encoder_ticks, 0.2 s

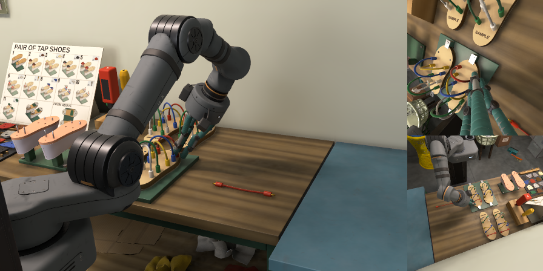R joints 50 -43 47 77 12 79 -113, 594 -17 48, -3 53 -85, 91 -33 -24, 14. Torso joints 652. Base. Camera -460 -630 598, 82 42 -39, 43 -90 -6
2611,1562,2586,2922,2186,2945,764,14,652,0,0,2048

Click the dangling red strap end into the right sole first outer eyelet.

2605,1559,2602,2924,2185,2921,774,0,651,0,0,2048
